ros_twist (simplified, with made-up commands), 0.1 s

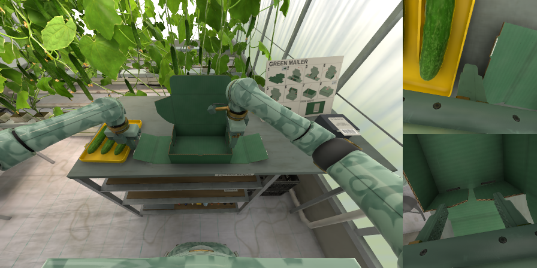R 507 -120 89, 1 0 -100, 100 3 1, 76. L 503 304 30, 1 1 -100, 2 -100 -1, 0. Base. Head 0 49. Camera 150 0 513, 66 0 -75, 0 -100 0

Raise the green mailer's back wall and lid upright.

right_twist: {linear: {x: 0.000, y: 0.000, z: 0.000}, angular: {x: 0.00, y: 0.00, z: 0.00}}
right_gripper: {position: 0.076}
left_twist: {linear: {x: 0.036, y: -0.058, z: -0.010}, angular: {x: -0.01, y: -0.01, z: -0.09}}
left_gripper: {position: 0.000}
cmd_vel: {linear: {x: 0.000, y: 0.000}, angular: {z: 0.00}}
head: {pan: 0.00, tilt: 0.00}
